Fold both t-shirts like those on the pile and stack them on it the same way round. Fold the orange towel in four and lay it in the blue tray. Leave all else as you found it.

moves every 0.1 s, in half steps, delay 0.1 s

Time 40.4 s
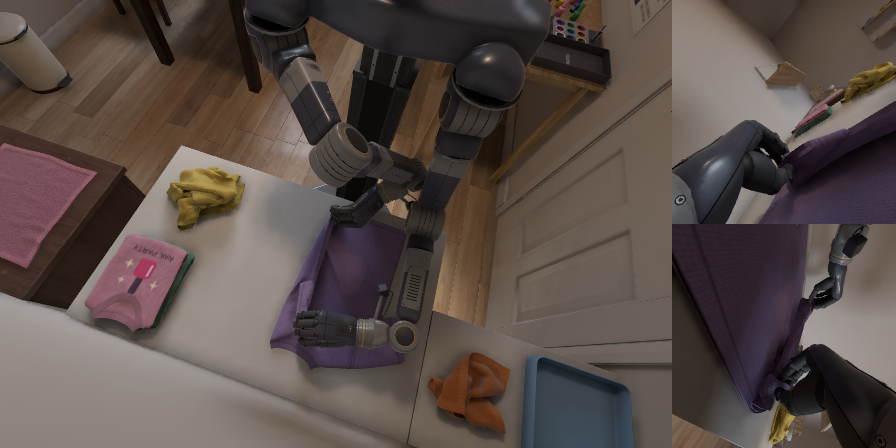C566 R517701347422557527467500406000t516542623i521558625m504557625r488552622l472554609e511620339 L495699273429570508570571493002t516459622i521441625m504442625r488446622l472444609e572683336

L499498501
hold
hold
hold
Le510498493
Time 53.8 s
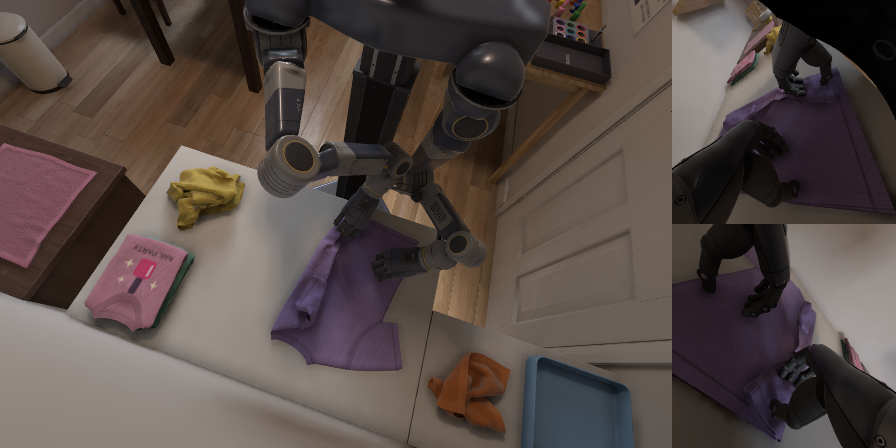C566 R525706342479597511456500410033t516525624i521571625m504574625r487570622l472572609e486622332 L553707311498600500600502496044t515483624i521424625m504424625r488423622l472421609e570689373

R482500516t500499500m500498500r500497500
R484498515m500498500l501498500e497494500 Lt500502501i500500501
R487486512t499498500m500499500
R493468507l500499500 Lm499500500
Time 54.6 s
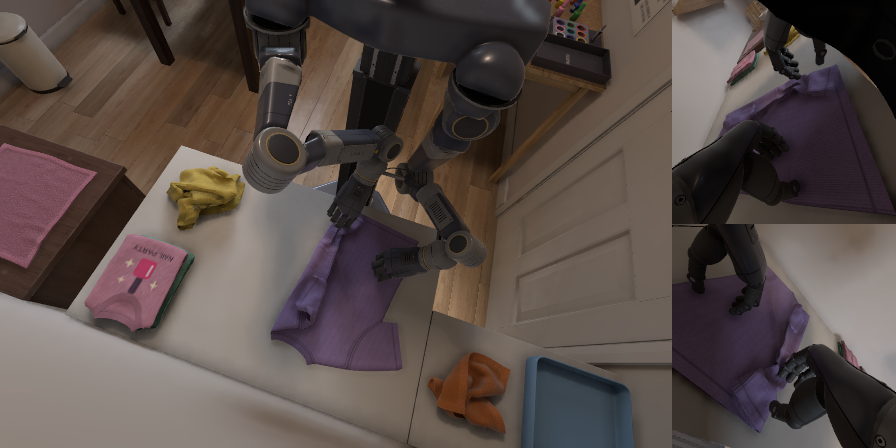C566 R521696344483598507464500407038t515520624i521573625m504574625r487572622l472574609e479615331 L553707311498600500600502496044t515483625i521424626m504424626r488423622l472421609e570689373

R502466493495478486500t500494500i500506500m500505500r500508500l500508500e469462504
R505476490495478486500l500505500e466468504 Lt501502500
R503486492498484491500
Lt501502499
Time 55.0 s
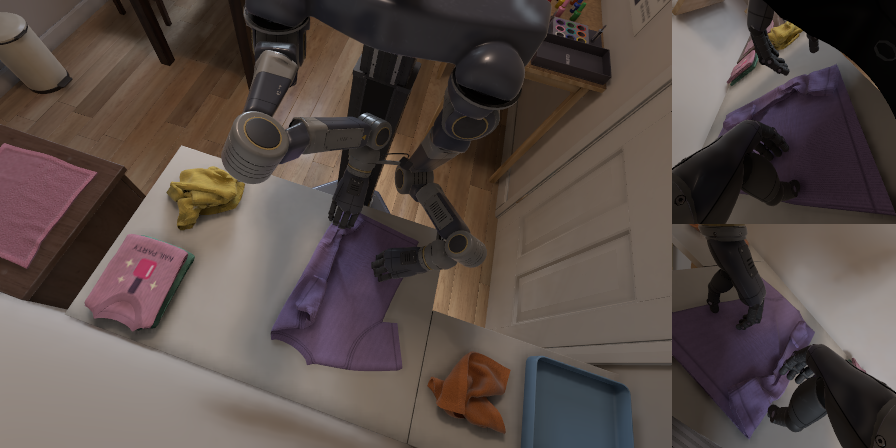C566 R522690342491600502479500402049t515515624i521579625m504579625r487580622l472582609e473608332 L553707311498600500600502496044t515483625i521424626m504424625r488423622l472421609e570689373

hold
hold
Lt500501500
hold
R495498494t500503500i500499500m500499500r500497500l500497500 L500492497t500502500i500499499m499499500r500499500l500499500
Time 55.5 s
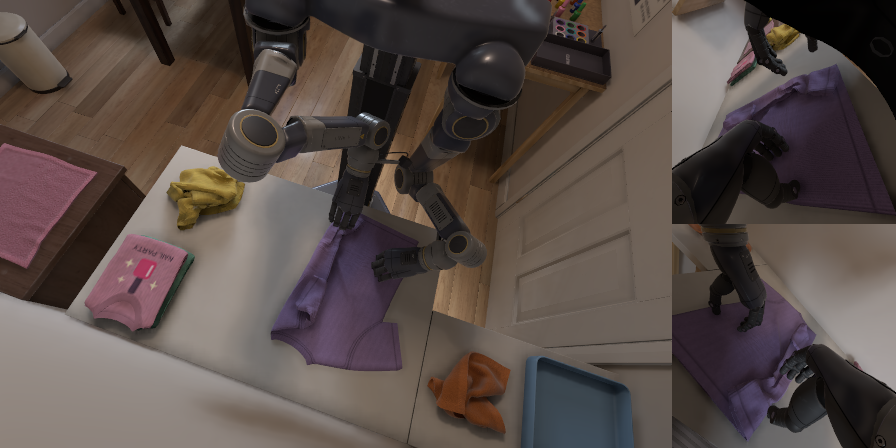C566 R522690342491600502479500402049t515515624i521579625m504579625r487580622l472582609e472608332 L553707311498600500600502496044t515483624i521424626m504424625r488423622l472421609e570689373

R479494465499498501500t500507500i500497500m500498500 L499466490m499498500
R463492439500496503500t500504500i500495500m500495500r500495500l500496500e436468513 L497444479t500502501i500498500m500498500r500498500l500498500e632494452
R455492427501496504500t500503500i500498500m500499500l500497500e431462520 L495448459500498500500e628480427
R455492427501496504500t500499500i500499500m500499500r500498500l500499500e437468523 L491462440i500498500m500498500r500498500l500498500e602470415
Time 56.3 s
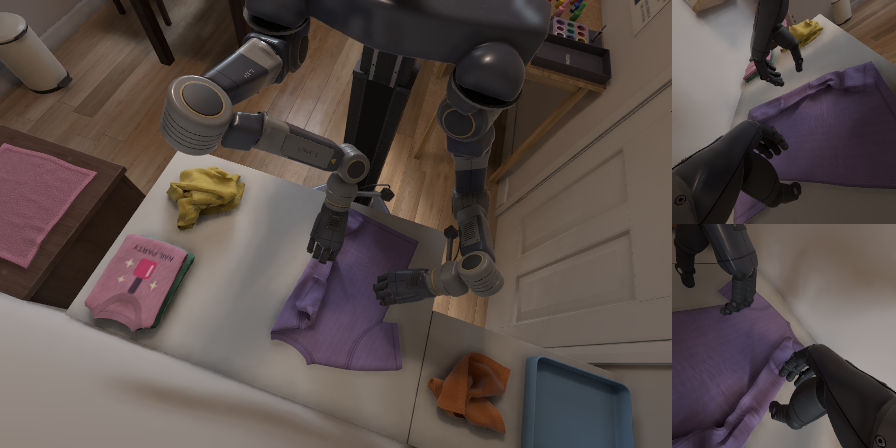C566 R507688314486599502484500401035t515523624i521572625m504573625r487570622l472573609e451597339 L551694290499600501600501498051t515486625i521421625m504420625r488420622l472418609e606680346

R458498427501496504500t500503500i500496500m500496500r500496500l500495500e471490516 L492492426499498501500
R459498426500496503500t500503500i500495500m500495500r500496500l500495500e477496513 L491494427t500501500i500498500l501499500
R459500426t500503500i500496500m500495500r500497500e480500510 L489496429500498500500
R459504429499498501500t500503500i500496500m500495500r500498500e483504508 L489500429t500501500m500499500r500499500l500499500
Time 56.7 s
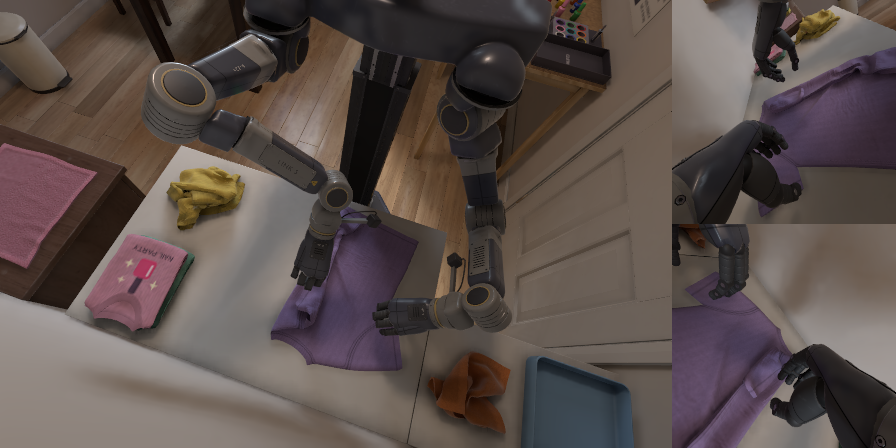C566 R498688297483599503487501401025t515526624i521566625m504567625r487565622l472567609e445596341 L549693273498600501600502499053t515487625i521419625m504419625r488418622l473416609e608672331

R459512429t500504500i500497500e489514502 L488508430497498500500
R462520429m500499500r500499500l500499500e494524497 L487516433497498500500t500501500i500499500l500499500
R465528432t499500500r500499500e497530494 L487522433
R469540442t500501500i500499500r500499500l500499500e500540492 L487530441499498501500
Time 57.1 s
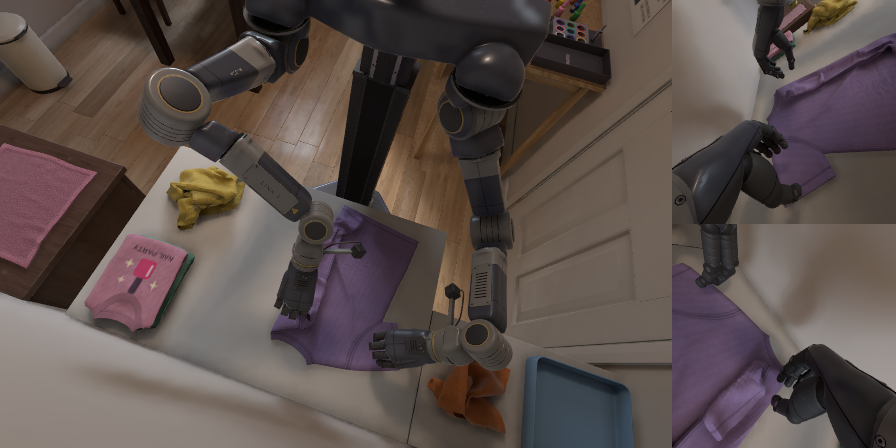C566 R490693281483598503487501401019t515530624i521563625m504564625r487564622l472566609e444600341 L547696257498600501600502500055t515488625i521418625m504418625r488418622l472415609e605665320

R478560464t500505499i500497500m500498500r500499500e508548488 L489548458
R488566484t500501500i501500500m500500501 L493556477499498499500
R497548497t500504499i500498499m500499499 L496540493
R497524503t500499501i500501500m500499500e497530500 L499520501
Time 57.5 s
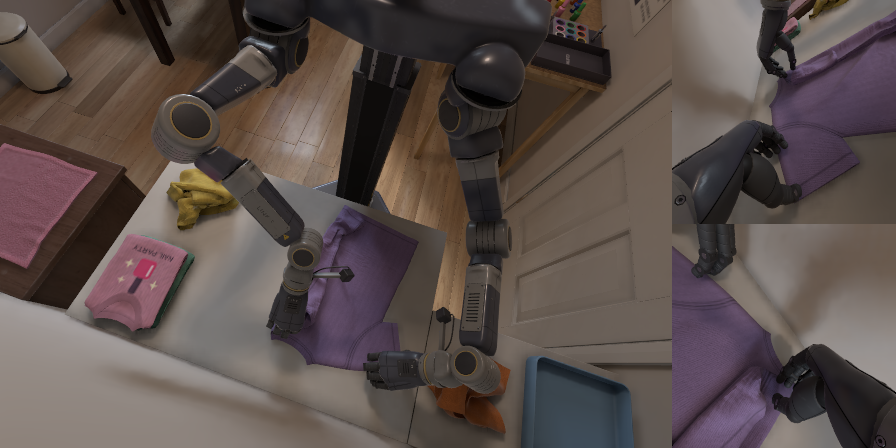C566 R487705275483598503487501401015t515532624i521562625m504563625r487563622l472565609e445610339 L545707251498600501600502501055t515488625i521418625m504418625r488418622l472415609e601665317

R491510508t500498501e483528508 L498508504
R485502511t500501500i500499500m500499500r500495500l500494500e481516509
R484500509t500507498i500496499m500498499r500494500e485502508
R484500509t500505499i500497500l501495500e484504509
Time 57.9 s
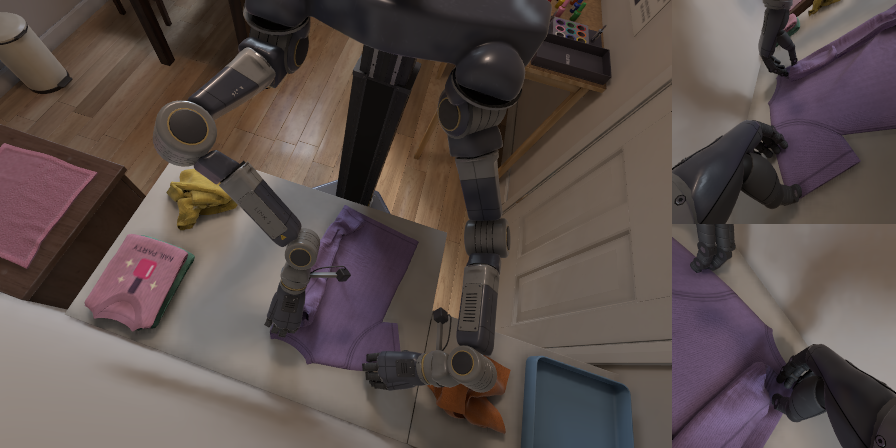C566 R484706277483599502487500401012t515534624i521560625m504562625r487559622l472561609e442613341 L545707251499600500600501501056t515489625i521418625m504418625r488418622l472415609e601665317

R484500509t500501500i500499500m500499500e484504509
R483500511r500499500e490496507 Lt500500499
R483500511r500499500l500499500e490492507
R487490509500498500500t500499500e488490508
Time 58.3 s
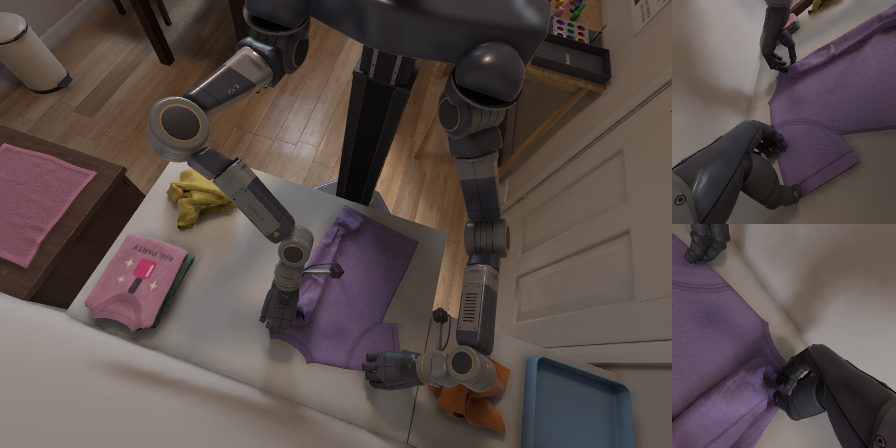C566 R481706279483599502487500401009t515536624i521559625m504561625r487557622l473559609e439612342 L545707251499600500600501501056t515489624i521418625m504418625r488418622l472415609e601665317

R492464510500496500500t500497500i500502500m500501500r500502500l500502500
R501444513500490497500t500493501i500506501m500504501r500508500l500507500 L500502503
R506444513500480494500t500492501i500507501m500506501r500509500l500507500 Lt500499501
R513454518500472492500t500493500i500506500m500506500r500509500l500508500e476460524 Lm500499501
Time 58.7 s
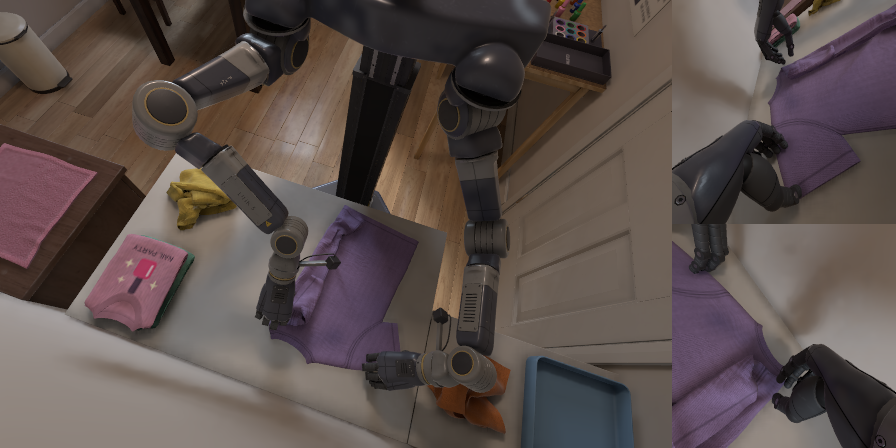C566 R480697281485599501496500400020t515530624i521565626m504565626r487563622l473564609e434605346 L545707251499600500600501501056t515489624i521418625m504418625r488418622l472415609e601665317

R522460521502470490500t500495500i500504500m500504500r500506500l500507500e475468526
R527466524502470490500t500496500i500503500m500503500r500505500l500506500e481472523 Li499500500
R531470528500470492500t500497500i500503500m500503500l500504500 Lm500499500
R537474531500470492500t500496500i500504500m500504500r500504500l500504500
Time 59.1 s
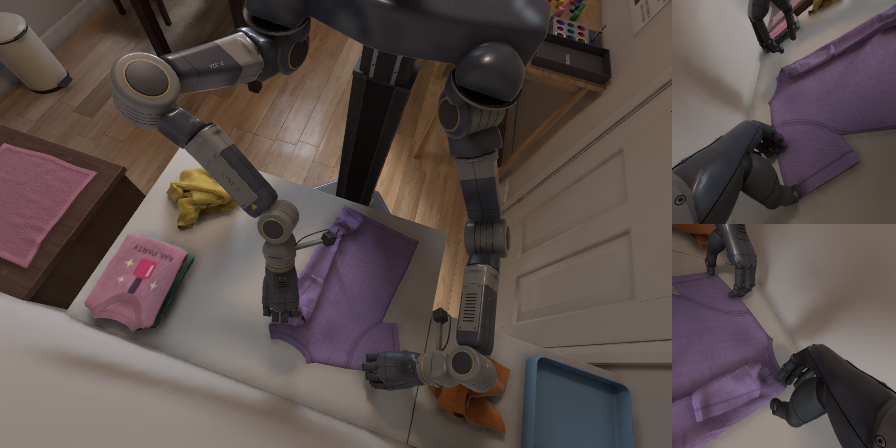C566 R486689286491600499519500402030t515524624i521569625m504569625r487570622l472572609e430598352 L545707251499600500600501501056t515489624i521418625m504418626r488418622l472415609e601665317

R544478536502470490500 Lt500499500
R551484541502470490500t500496500i500504500m500504500r500504500l500504500e494490508 Li501500500
R555490542500470492500e500490503
R552494539500474492500e506492497
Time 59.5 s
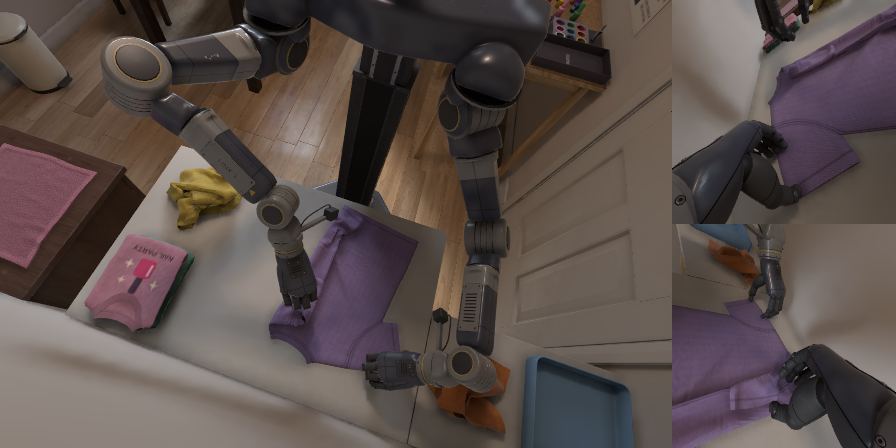C566 R497686294498600498541499409039t515520624i521574625m504574625r487575622l472576609e428596354 L545707251499600500600501501056t515489624i521418625m504418625r488418622l472415609e601665317

R531498525500486494500e501498499
Re501500499 Lt500499500
Lm500499500
hold
R503498503500498500500t500499500r500501500l500501500 Lt500498500i500501500m500499500r500504500l500504500
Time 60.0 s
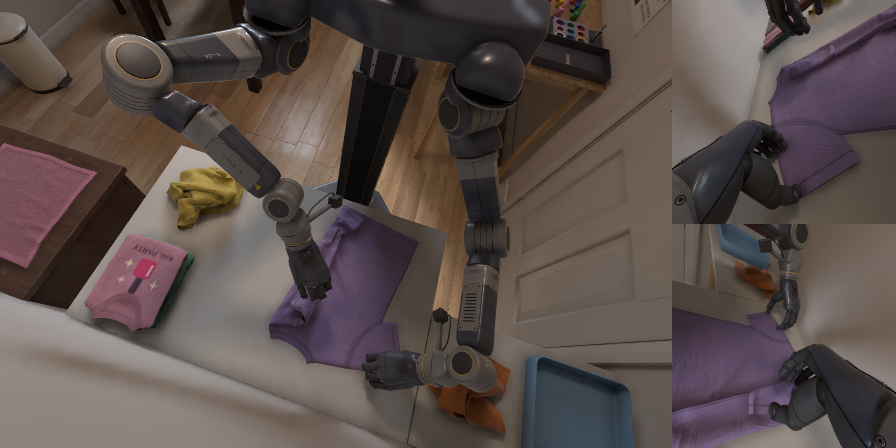C566 R501685297501600498546498411040t515519624i521575625m504575625r487575622l472577609e428595353 L545707251499600500600501501056t515489624i521418625m504418625r488418622l472415609e601665317

R510496508501494501500 L497502503t500494500i500503500m500502500r500506500l500506500
R516496515501492501500t500498500i500501500m500501500r500501500l500502500 Lt500489499i499505500m500503500
R519496515501490501500r500501500 L496502504t501487499i499506500m500504500l500503500
R519494515500490500500t500498500i500502500m500502500r500502500l500502500 L496502504t501489499i500506500m500504500r500503500l500503500
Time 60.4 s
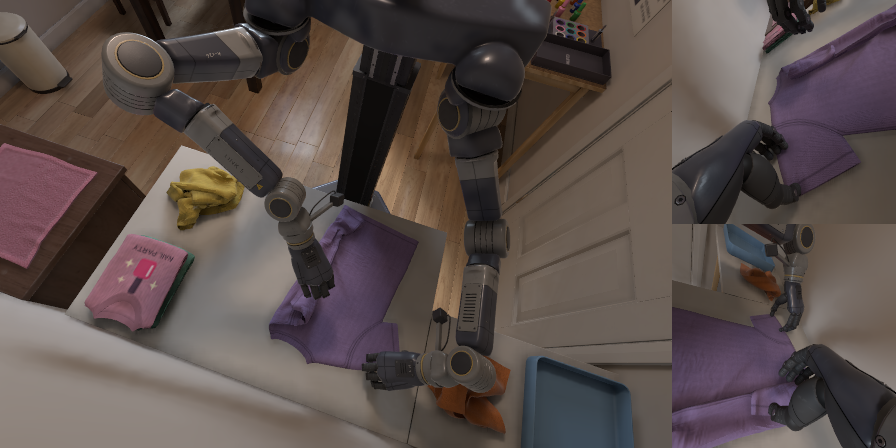C566 R504685299500600499550499414042t515518624i521575625m504575625r487576622l472578610e430594353 L545707251499600500600501501047t515483624i521421625m504420625r488423622l472421609e601665317

R520496517500490500500 L494502503t501491499i500507499m500505499r500504500l500504500
R522496515501490501500t500498500i500502500m500502500r500502500 Lt500493499i500507499m500505499r500505500l500505500
R522496515501490501500l500501500 L497502503m500504500r500505500l500505500
R521496514501490501500t500498500i500502500m500502500l500502500 L497502503t500496499i500505500m500504500r500504500l500504500
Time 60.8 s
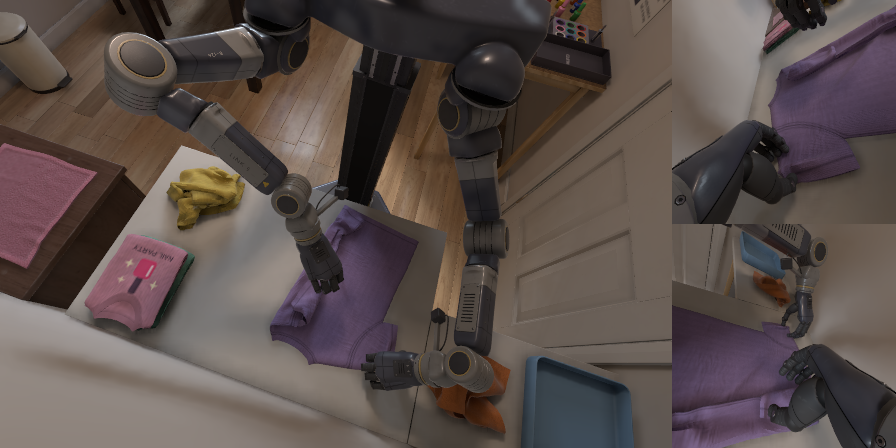C566 R508684302499600500557500418046t515516624i521577625m504577625r487578622l472580610e432593351 L543707251499600500600501501030t516472623i521429624m504426624r488428622l472426609e600665317

R521496514503490500500r500501500 L494500503t500497500m500503500r500503500l500503500
R522496512501490501500i500502500m500502500r500502500 Lt500496500i500504500m500503500r500503500l500503500
R522498512501490501500t500499500m500501500 L497500503i500503500m500503500r500503500l500503500
R522498512500490500500t500498500i500502500m500501500r500502500l500502500 L496500504t500496499i500504499m500503500r500503500l500503500
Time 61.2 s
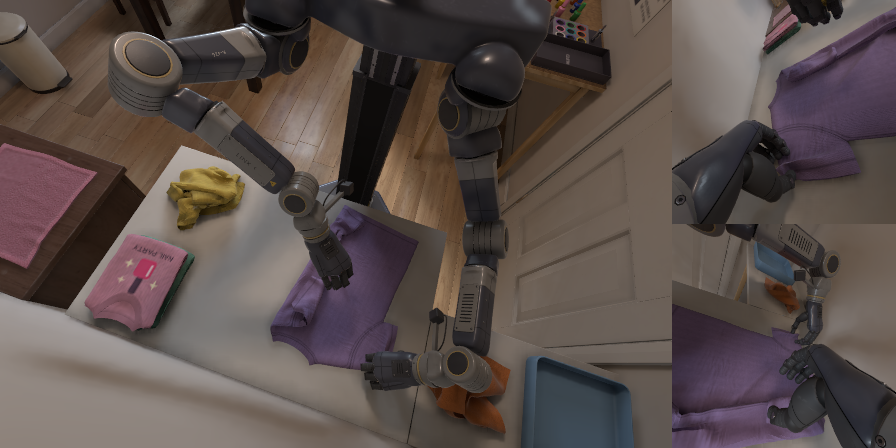C566 R513683304498600501563502422049t515515624i521579625m504579625r487580622l472581610e435592349 L543707251498600500600502501022t516468623i521433625m504430624r488433622l472431609e600665317

R521498511500490500500i500501500 L496500504t500497500m500503500r500503500l500503500
R522498512501490501500t500498500i500501500m500502500e517494489 L494500503t500497500i500503500m500503500r500503500l500503500
R524498511501490501500i500501500r500501500e519494488 Lt500497500i500503500
R524498511501490501500t500498500i500502500m500502500r500502500l500501500e519498488 L497500503t500497499i500503500m500502500r500502500l500502500
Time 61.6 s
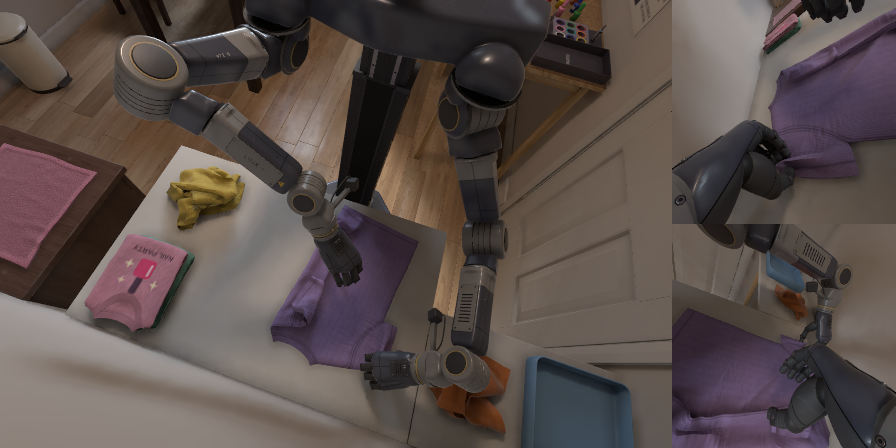C566 R518683306497600502569503427053t515513624i521580625m504581625r487581622l472583610e438591347 L541707251498600500600502501014t516464622i521437624m504434624r488436622l472434609e600665317

R524500511501490501500 L494500503t500497499i500503500m500502500r500503500l500503500
R522500510500490500500i500502500m500501500r500502500l500502500 L494500503i500503500m500502500
R522498510501490499500m500501500 L496500501t500498500m500502500
R522498510501490501500t500498500i500502500m500502500r500502500l501502500 L496500501t500498500i500502500r500502500l501502500
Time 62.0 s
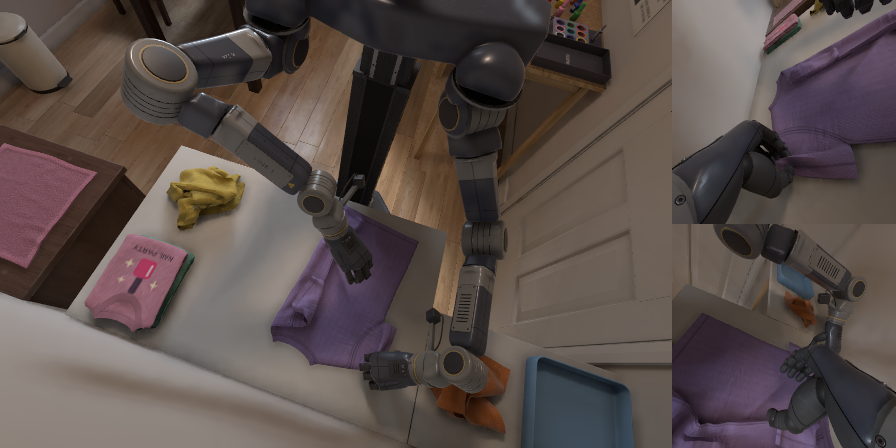C566 R523683308497600502574504433056t515511624i521583625m504582625r487583622l472585610e441591345 L541707251498600500600502501008t516462622i521440624m504437624r488439622l472437609e599665316

R525498510501490501500i500501500 L494500503t500497500
R525500510501490501500t500498500i500502500m500502500l500501500 Lm500501501r500502500l500502500
R524500508501490501500i500501500 L496500504t500497499i500502500m500502500
R524498508500490500500t501498500i500502500m500502500r500501500l500501500e516502491 L494500503t500496499r500502500l500502500
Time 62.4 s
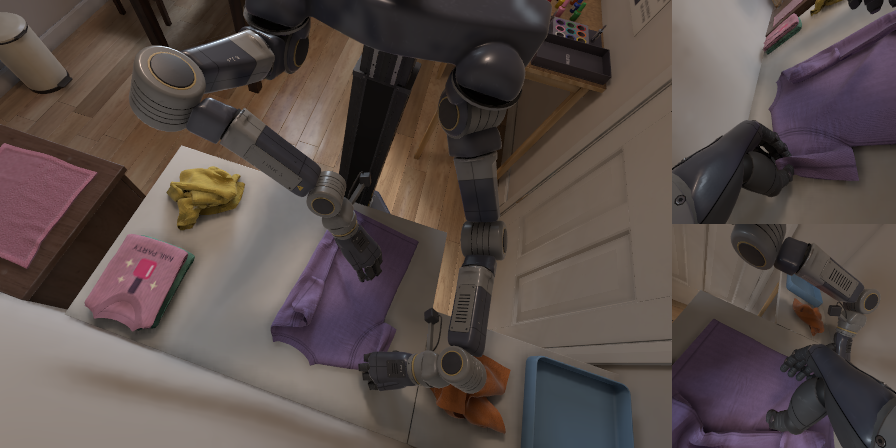C566 R528683310495600503579506439060t514509624i521584625m504584625r487585622l472587610e444592343 L540707251498600500600502501006t516461622i521441624m504439624r488441622l472440609e599665316

R522498507500490500500i500501500m500501500 L494500503m500502500
R522500507501490501500t500498500i500501500m500501500r500502500l500501500 Li500502499
R522500507501492501500i500501500 L497500503t500496499r500501500l500501500
R525500507501494501500m500501500l500501500 Lt500495499m500501500
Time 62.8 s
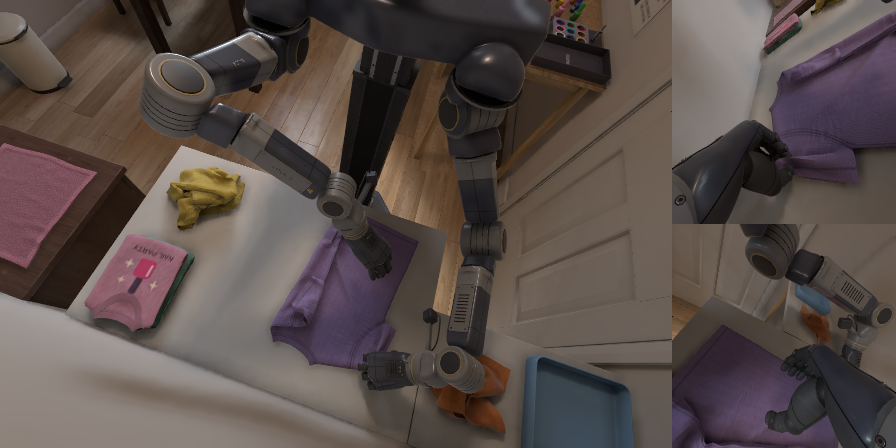C566 R533683311494600504583507445063t515508624i521586625m504586625r487586622l472589609e448593341 L539707251499600500600501501004t516461622i521442624m504441624r488443622l473441609e599665316

R525500507500494500500 Lm500501500
R525502507500496500500t500499500i500501500m500501500r500501500 L497496503500502500500i500503500r500501500l500501500
R525506504500498500500l500501500e525504488 L493482504499506496500m500501500
R525508504501498501500t500499500i500501500m500501500r500501500 L490470507498510491500i500504499r500501500l500501500
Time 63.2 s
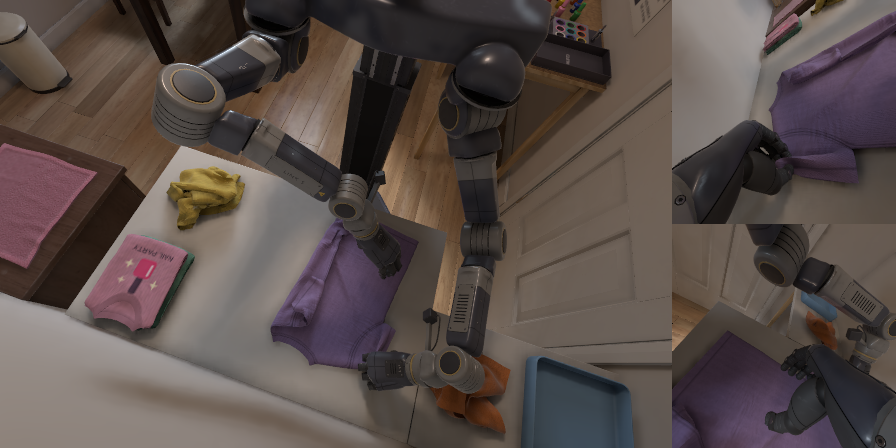C566 R539684312493600504585508448065t515507624i521587625m504587625r487587622l472589609e453595338 L539707251499600500600501500003t515460622i521442624m504441624r488444622l472442609e598664315

R525506504 L487464509499514490500t501495499i500504499m500502500r500501500l500501500
R524508505500498500500t500499500i500501500m500501500r500501500l500501500 L484464509501514489500r500501500l500501500
R524510503500496500500 L483466511499514490500i500504499m500503499r500501500l500501500
R524510503t500499500m500501500 L480468513499514490500t500494498i500505499r500502500l500501500
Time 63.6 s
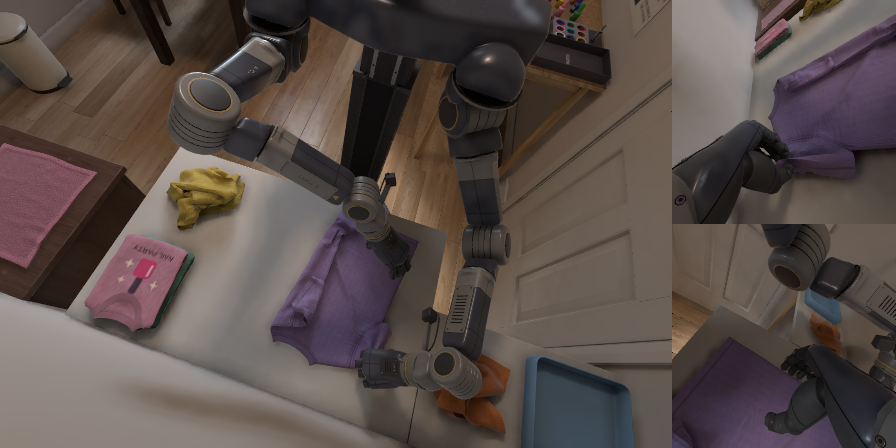C566 R545686312492600505586509450066t515506624i521588625m504588625r487588622l472590609e458597336 L536700252507600500599493490002t516459623i521442625m504442625r488445622l472443609e597659310

R524510503499498501500 L477470513499514490500m500503499l500501500
R524510503499498501500t500499500i500501500m500501500r500501500l500502499 L474472516498516489500l500501500
R524512503501498501500 L472476517498516489500i499505498
R523510501501498501500t500499500m500501500e526510493 L471478518496518490500l500501500
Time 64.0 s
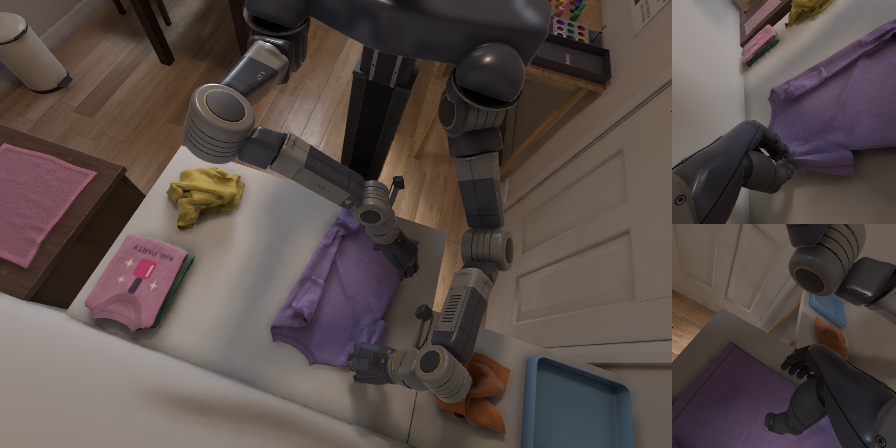C566 R550688312491600505587510451068t515505624i521588625m504588625r487589622l473589609e463600334 L531694254514599497597485479002t516460623i521443625m504443625r488447622l472445609e593655306

R523510501500498500500 L471482518496518490500t500493497
R521510502 L475486517496516490500
R511506503500498500500 L483492511t500493498
hold
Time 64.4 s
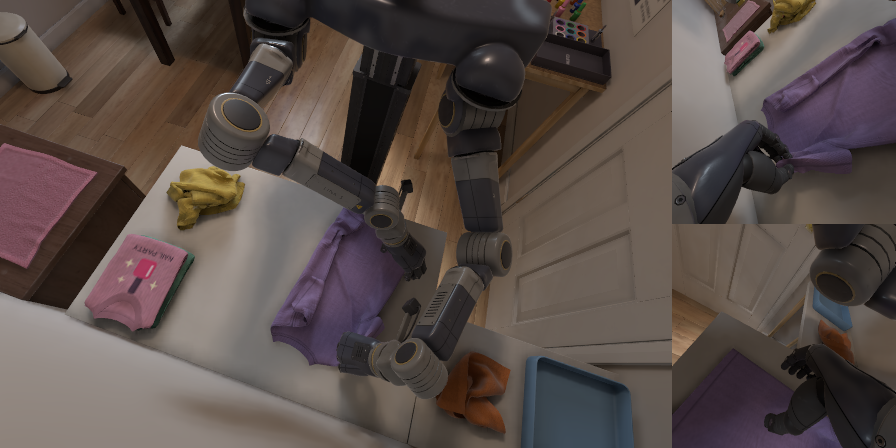C566 R555691312491599505587511453069t515505624i521589625m504589625r487589622l473588610e468602333 L526690257521597492592478468002t516460623i521443625m504443625r488447622l472445609e589652303

L500498503
hold
Lr500501500
hold
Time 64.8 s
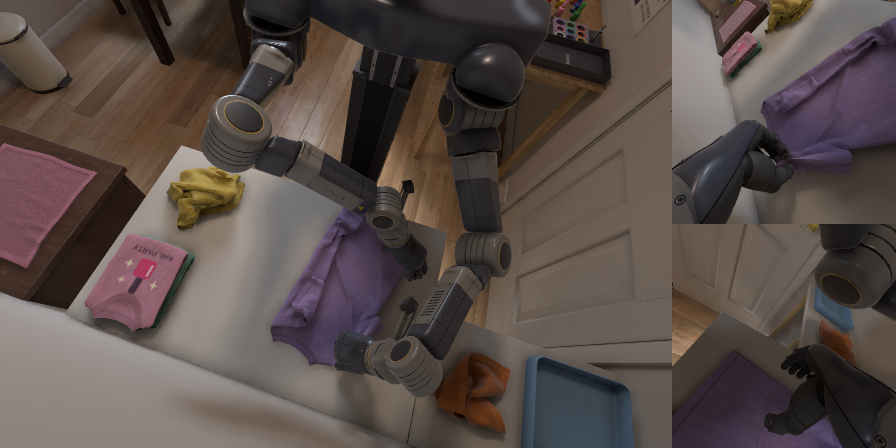C566 R555691312491599505588511453069t515505624i521589625m504589625r487589622l473588610e468602333 L526690257521598492592478468002t516460623i521443625m504443625r488448622l472445609e589652303

hold
hold
R494498478501502501500
R488500454503502506500t500501500r501499500l499502499
R484502444505504509500i500499500m500499500e507520496
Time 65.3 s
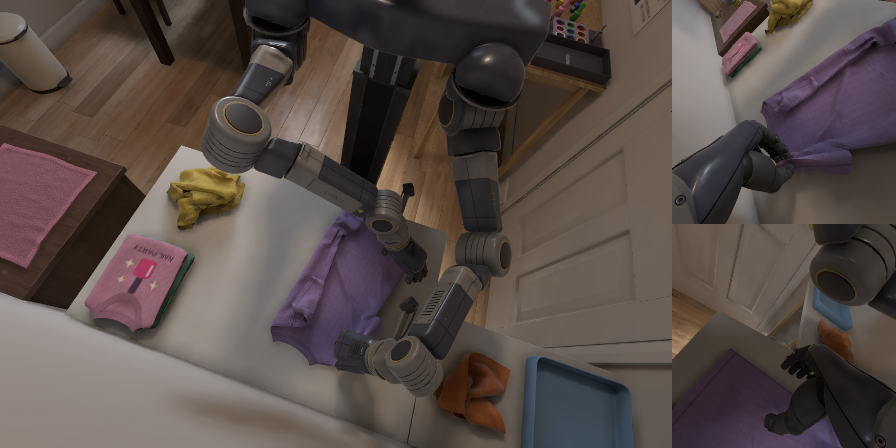C566 R554691307489599506587513452069t515505624i521589625m504589625r487589622l473588610e467604333 L526690258521598492592478468002t516460623i521443625m504443625r488448622l472445609e589652303

R484502447505504509500i499500500m501500500r500498500l499502499
R485502448504504510500t500506500i499498500m500498500
R485508451504504510500t500502500i500498500m500498500l500502499 L500498503
R482518457504504507500t500504500i500498500
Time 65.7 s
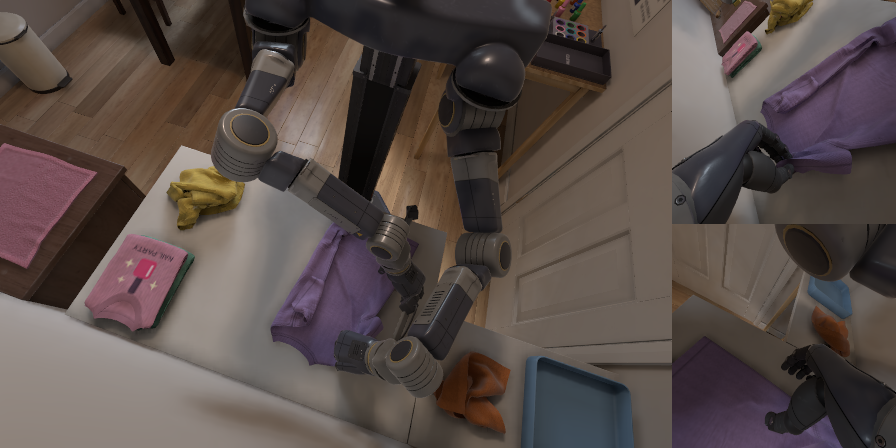C566 R550692295482598511584521450063t515509624i521587625m504588625r487587622l473586610e471609332 L526690257521598492592478468002t516460623i521443625m504443625r488448622l472445609e589652303

R482530465503502506500t500499500m500499500l499503499
R484542477l498506498e513530496
R485548487t500501500i500497500m500496500r500497500l499502499
R485540498t500505500i500498500m500499500l499500499
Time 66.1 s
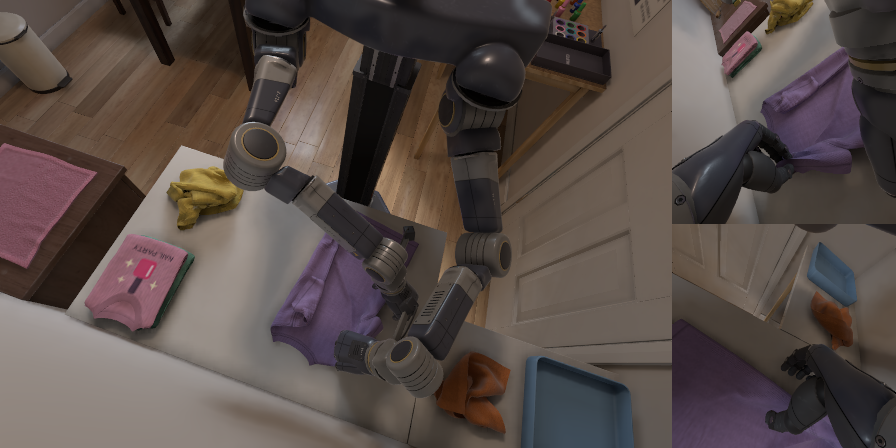C566 R547700289479597513583524450062t515509624i521585625m504586625r487586622l473586610e473615331 L526690257521598492592478468002t516460623i521443625m504443625r488448622l472445609e589652303

R481530506t500503500i500497500m500497500r500497500l500502499
R478516512t500503500m500499500r500498500l499501499
R477506513t500507500i500496500m500497500r500497500l499500498
R478498512t500501500i500499500m500499500
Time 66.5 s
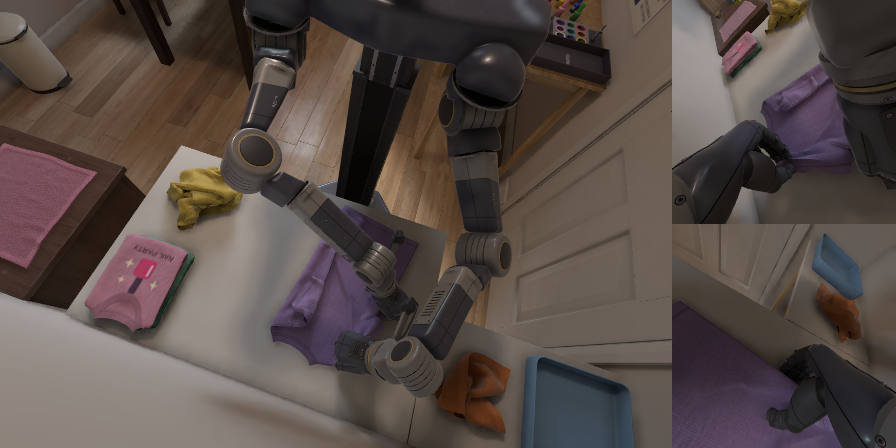C566 R543705290479597512583524450054t515514624i521582625m504583625r487583622l473583611e469617332 L526690257521598492592478468002t516460623i521443625m504443625r488448622l472445609e589652303

R480498510t500505500i500497500m500498500r500497500l500499498
R481498512t500499500m500497500l500501499
R482500513t500503500m500499500l500499500e486490502
R495500518t500498500m500498500
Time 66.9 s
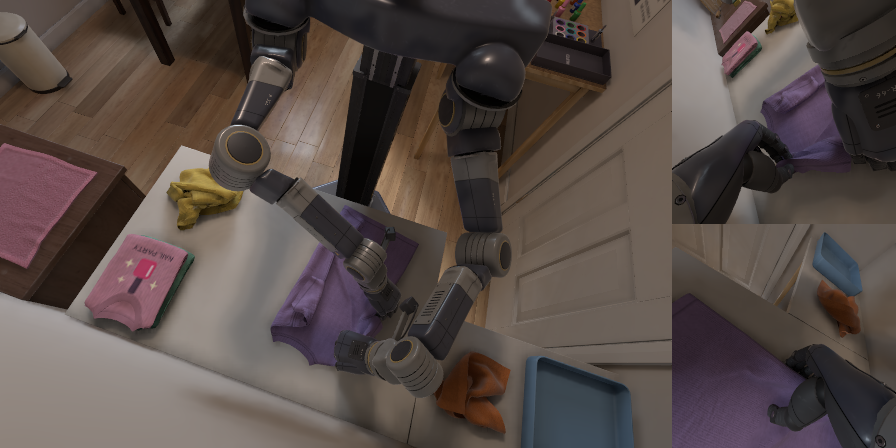C566 R539705292479597512583524450049t515516624i521579625m504581625r487580622l473582609e465616332 L526690257521598492592478468002t516460623i521443625m504443625r488448622l472445609e589652303

R509498524 L500498503
R516498529
R517498531
R516498529l500501500
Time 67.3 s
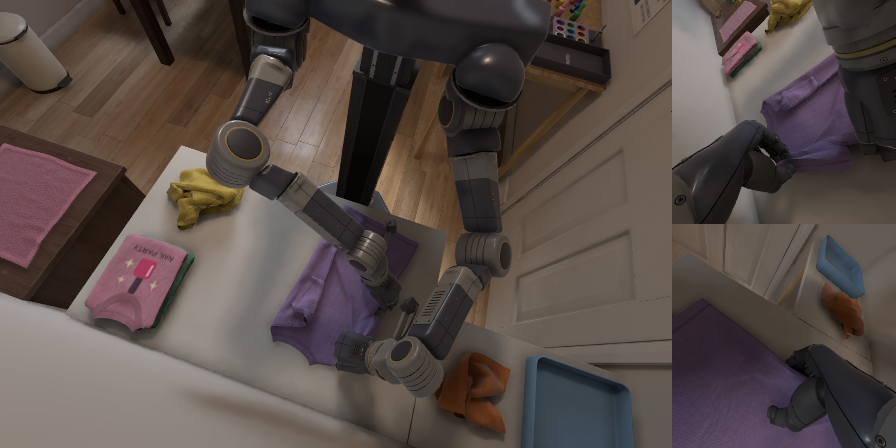C566 R541705298479597512583524450049t515515624i521579625m504579625r487580622l473581609e466614332 L526690257521598492592478468002t516460623i521443625m504443625r488448622l472445609e589652303

R517498528
R517498528
R517498528e514492498
R516500529e514492498
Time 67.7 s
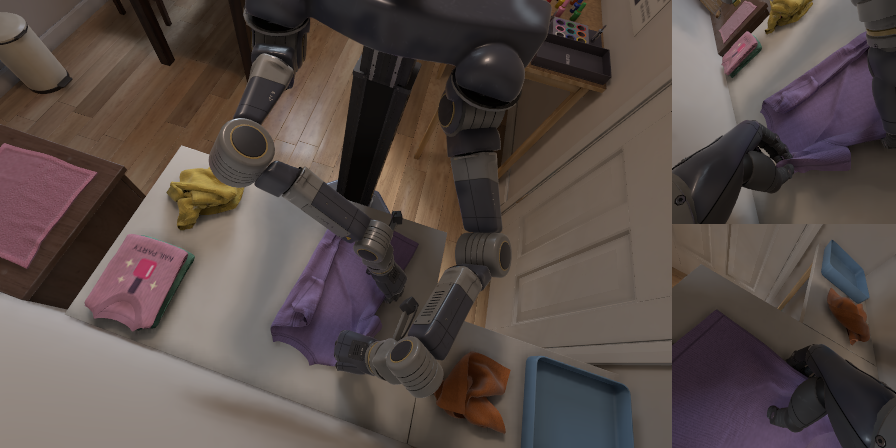C566 R545705303479597512583524450050t515515624i521579625m504579625r487580622l472582609e468612332 L526690257521598492592478468002t516460623i521443625m504443625r488448622l472445609e589652303

R516500529e514494498
R516498529e513490499
R513498526 Le500494494
R508498517
